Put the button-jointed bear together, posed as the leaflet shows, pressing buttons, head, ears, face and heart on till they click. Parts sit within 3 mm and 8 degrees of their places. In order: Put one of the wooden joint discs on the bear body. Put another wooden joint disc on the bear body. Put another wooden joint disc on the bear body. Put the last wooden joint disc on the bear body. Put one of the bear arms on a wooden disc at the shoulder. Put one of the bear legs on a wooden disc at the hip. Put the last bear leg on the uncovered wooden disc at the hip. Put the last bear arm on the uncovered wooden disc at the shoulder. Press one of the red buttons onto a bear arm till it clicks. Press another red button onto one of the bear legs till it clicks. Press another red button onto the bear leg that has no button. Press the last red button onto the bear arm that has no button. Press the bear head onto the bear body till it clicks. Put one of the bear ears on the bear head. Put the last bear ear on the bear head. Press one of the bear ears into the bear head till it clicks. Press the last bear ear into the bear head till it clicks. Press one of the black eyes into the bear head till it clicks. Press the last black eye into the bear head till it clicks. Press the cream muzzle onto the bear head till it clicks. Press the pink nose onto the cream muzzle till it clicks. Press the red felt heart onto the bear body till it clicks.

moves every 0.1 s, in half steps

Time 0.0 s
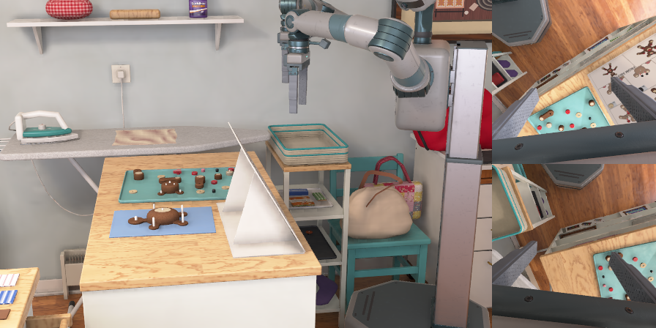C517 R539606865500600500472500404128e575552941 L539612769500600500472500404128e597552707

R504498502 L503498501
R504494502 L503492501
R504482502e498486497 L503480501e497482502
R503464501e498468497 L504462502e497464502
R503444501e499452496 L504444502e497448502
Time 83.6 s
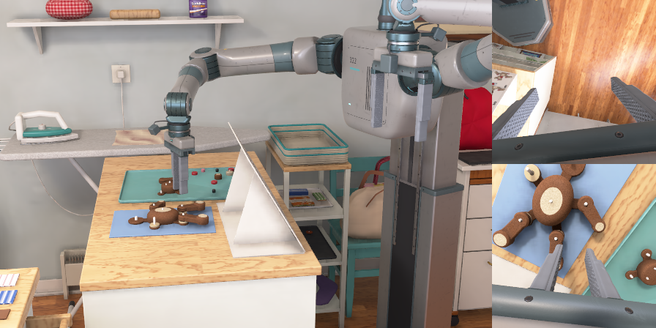C517 R447669740499600500454500589040e466584819 L579590597500600500548500412128e664529594

R463478638499516498500
R462486641500516500500
R462492641502516499500
R463496638502516499500
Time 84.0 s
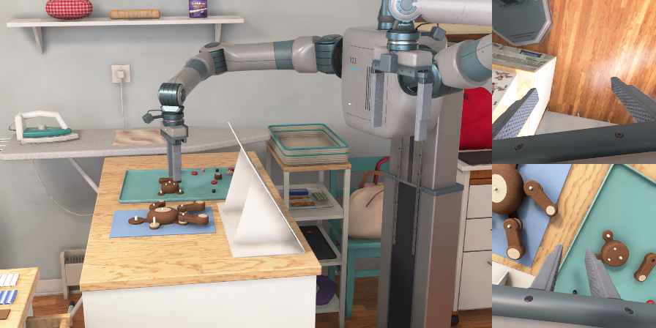C517 R441667763500600500462500593040e473582838 L579589597500600500548500412128e664529594

R461500639500516500500e548484586
R462506641500516500500
R462510641501516502500
R465516637501516502500
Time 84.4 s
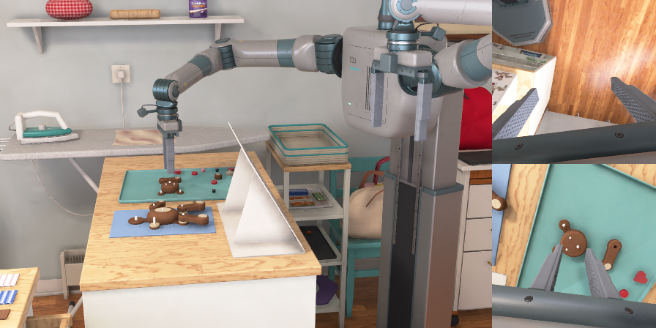C517 R434668787500600500471500596040e482580852 L579589597500600500548500412128e664529594

R466524632501516502500
R471530611500514500500
R480534581502510499500
R488528547500506500500
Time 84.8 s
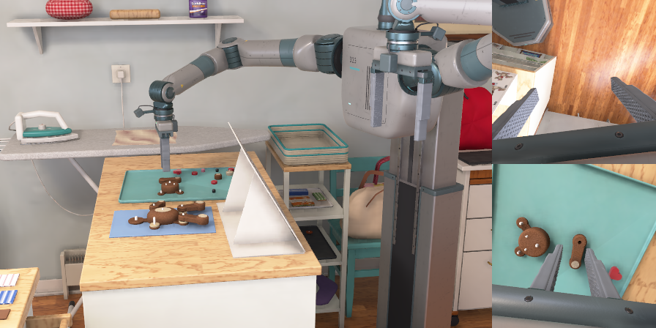C517 R429673804501600499478501598040e488580860 L579589597500600500548500412128e664529594

R496518522
R500506507501502502500
hold
hold
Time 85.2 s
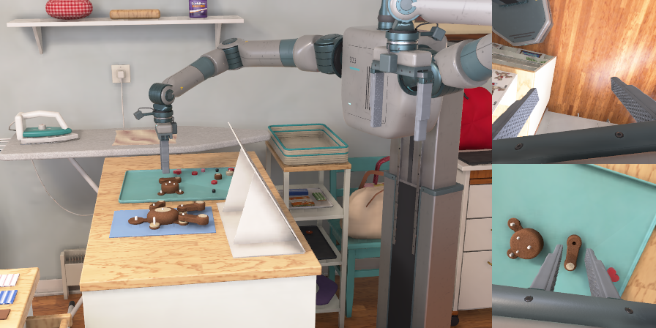C517 R429675806500600500479500598040e488581861 L578589597500600500548500412128e664529594

hold
hold
hold
R502498499
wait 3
R502510499500502500500
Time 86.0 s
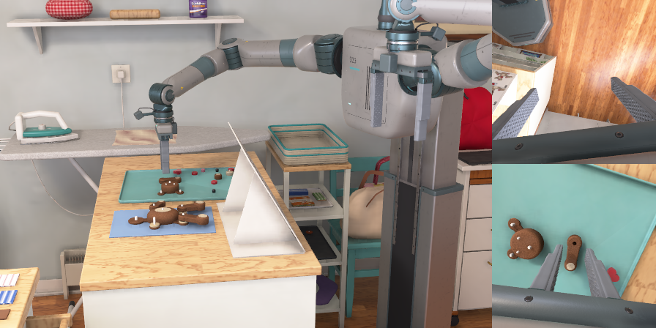C517 R429675805500600500479500598040e488581861 L578589597500600500548500412128e664529594

R502522499500504500500
R502536499
R502540499
R502538499
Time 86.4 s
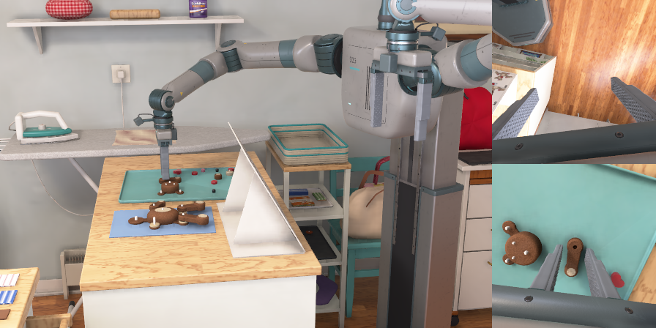C517 R429681805500600500481500598040e487583859 L578589597500600500548500412128e664529594

R503530501
R501518502
hold
hold
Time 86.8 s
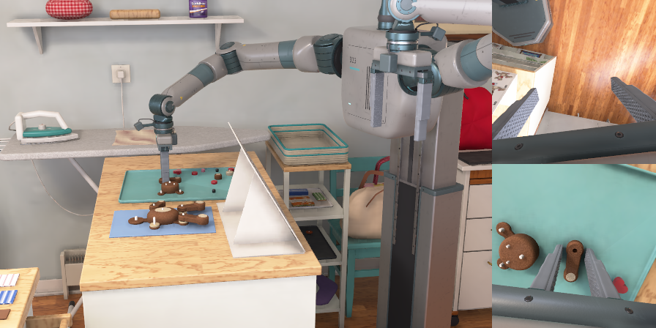C517 R429684805500600500481500598040e487584858 L578589597500600500548500412128e664529594

R503498501
hold
hold
R503498501500500500497
R503498501500500500496
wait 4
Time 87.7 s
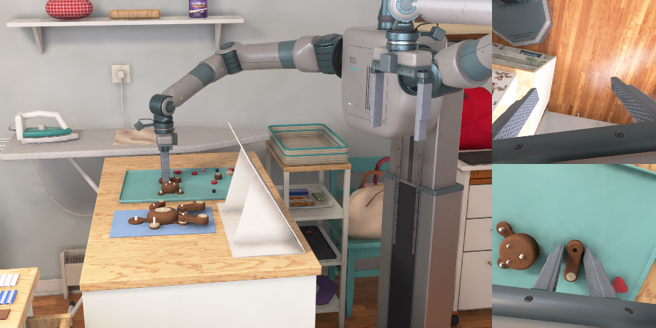C517 R429684805500600500481500598036e487584859 L578589597500600500548500412128e664529594

R501498502500500500497
hold
R500498500500500500497
R502498499
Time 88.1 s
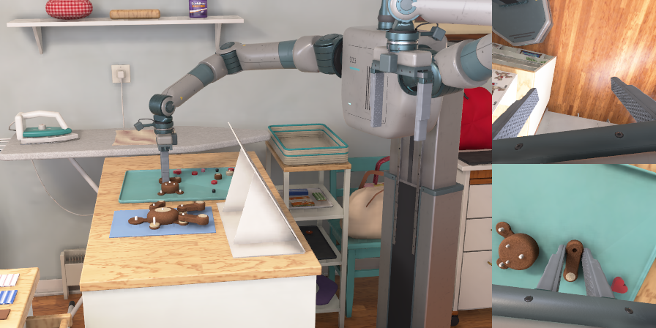C517 R429684805500600500481500598030e487584858 L578589597500600500548500412128e664529594

R502498499500500500497
hold
hold
hold
R503484501
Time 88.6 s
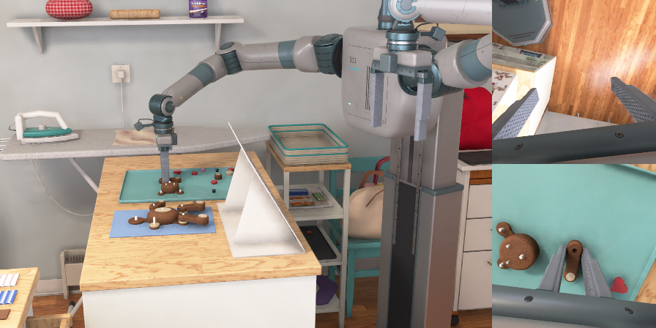C517 R429684805500600500481500598028e487584858 L578589597500600500548500412128e664529594

R503470501
R501452502
R502442496
R504438473500506500500
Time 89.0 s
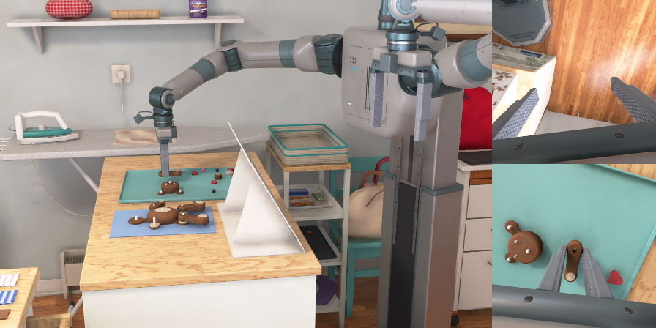C517 R429677805500600500481500598028e488582860 L578589597500600500548500412128e664529594

R504440442500514500500e481484479
R504450406500526500500e463488455
R506460380500536500500e449492435
R508470365500542500500
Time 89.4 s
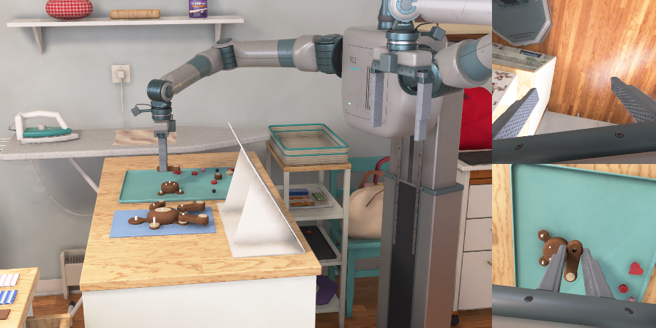C517 R429669789500600500497500600028e483580854 L578589597500600500548500412128e663529594

R509478359500544500500
R510482358500544500500
R509486359500544500500
R508488357500544500500
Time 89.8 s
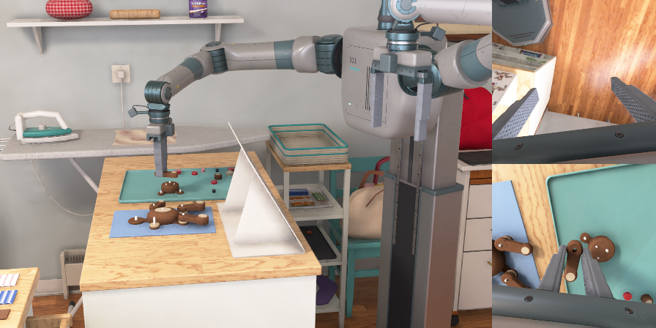C517 R430666765500600500523500597028e474581839 L578589597500600500548500412128e664529594

R508492357498544501500e451506388
R508494357498544501500
R509496359498544501500
R509498359500544500500
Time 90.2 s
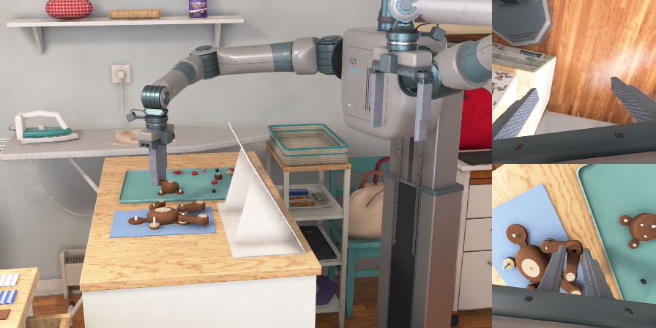C517 R431665741500600500547500588028e466582820 L578589597500600500548500412128e664530594

R509502359500544500500
R509508359498544501500
R509512359498542501500
R508518365498542501500
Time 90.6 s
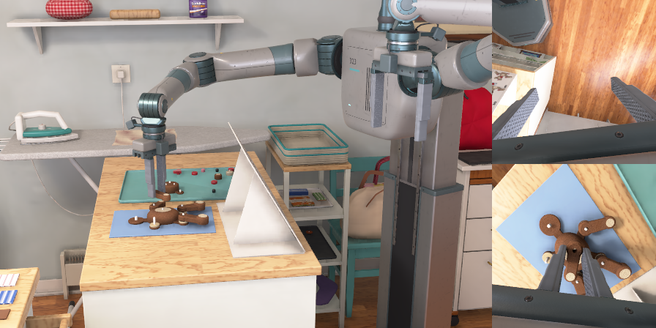C517 R433667717500600500568500573028e462585798 L579589597500600500548500412128e664530594

R507522375498542501500
R507526403498536501500
R504528435498526501500
R503520469
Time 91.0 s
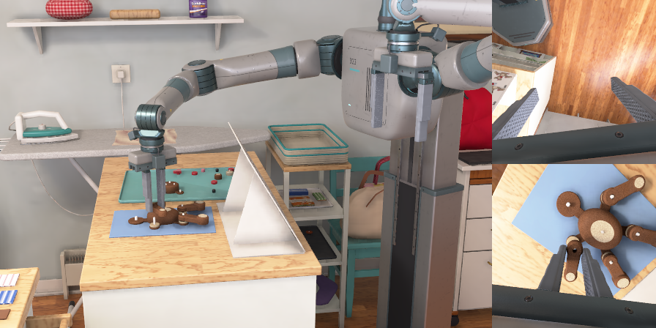C517 R434672700501600500581499559028e463589780 L579590597500600500548500412128e664530594

R501510490498506501500
R500502500
hold
hold
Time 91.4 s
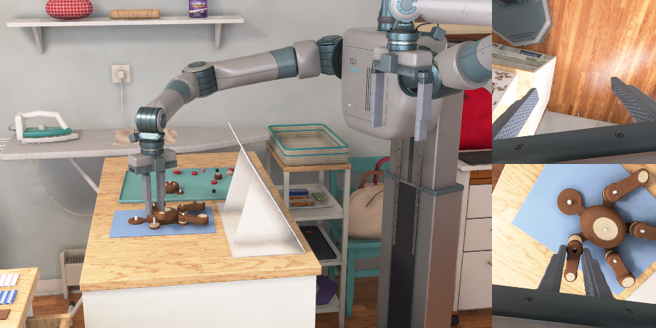C517 R433673700500600500582500557028e463590778 L579589597500600500548500412128e664530594

hold
R502506503
R502516503500498500500
R502520503
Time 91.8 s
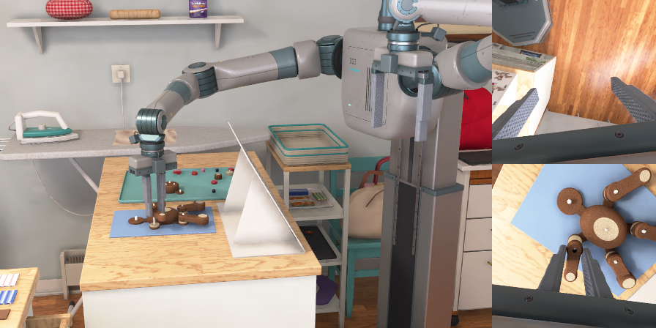C517 R434674700500600500582500558028e463591778 L579590597500600500548500412128e664530594

R502520503
R501522502e504508492
R501524504
R499526503
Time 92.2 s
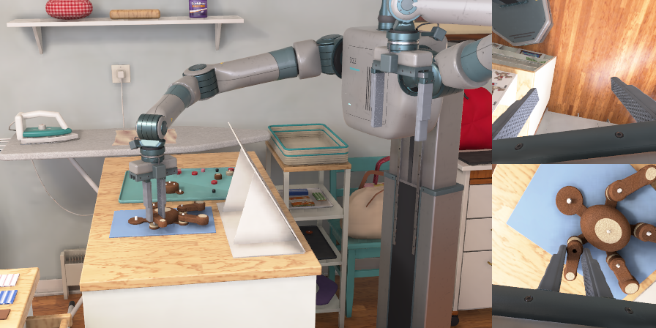C517 R434678700500600500581500558028e464592778 L579589597500600500548500412128e664529594

R501524504
R501516502
hold
hold
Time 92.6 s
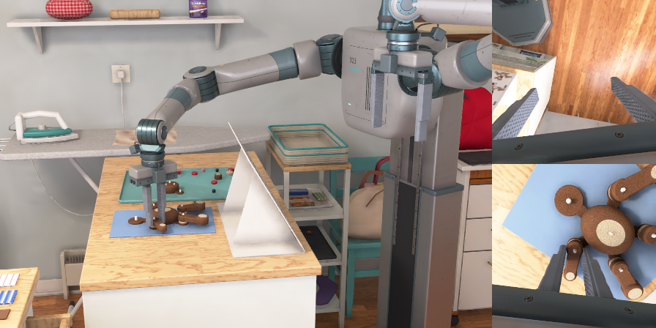C517 R434681700500600500581500558028e464594777 L579589597500600500548500412128e664529594

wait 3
R501498504
hold
hold
R501498504500500500509
hold
hold
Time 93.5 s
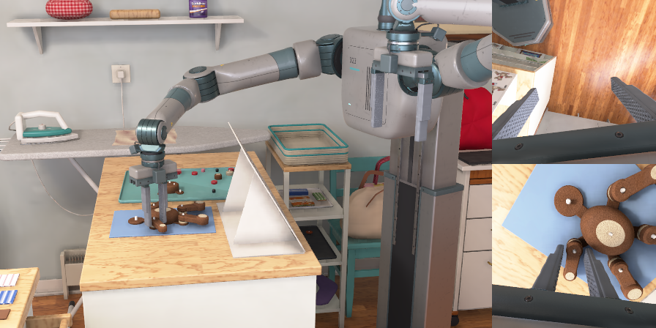C517 R434681700500600500581500558037e464594777 L579590597500600500548500412128e664529594

hold
R501492502
R501484502
R501470502
R502460503
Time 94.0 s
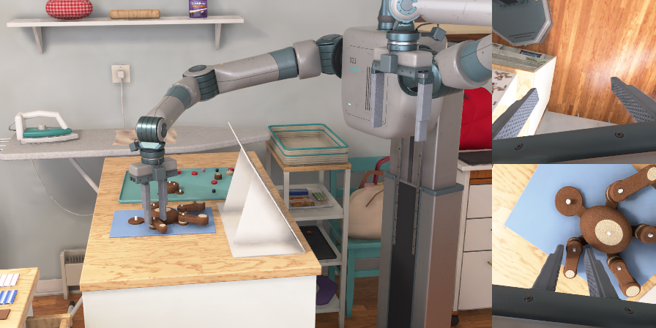C517 R434678700500600500581500558037e464593778 L579590597500600500548500412128e664529594

R504452517500502500500
R510452539500504500500
R519458571500506500500
R527464600500508500500
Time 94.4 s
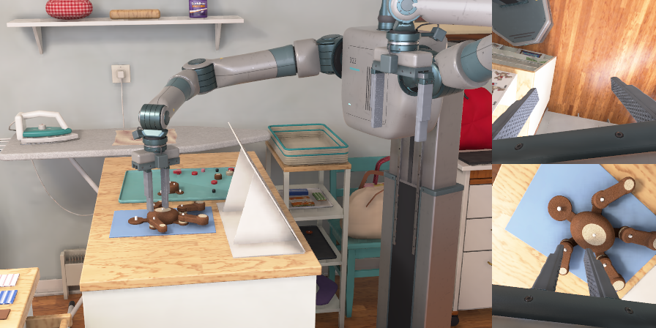C517 R435671707500600500583500556037e463589784 L579590597500600500548500412128e664529594

R534472622500510500500
R539478633499512498500
R541484636499512498500
R544488637501512497500e522484630
